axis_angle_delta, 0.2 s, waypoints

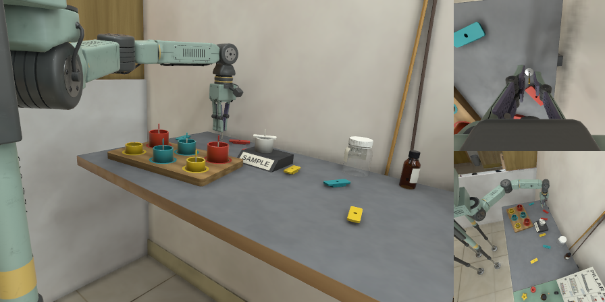R 871 72 52, 0 0 -100, 98 -20 0, 17. Base. Camera -43 -545 273, 81 52 -27, 55 -83 6

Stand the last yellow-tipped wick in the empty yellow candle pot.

position: 0.0 0.0 -0.3; rotation: 0.00 0.00 1.00 0.5; gripper: 0.0
base: 0.0 0.0 0.0
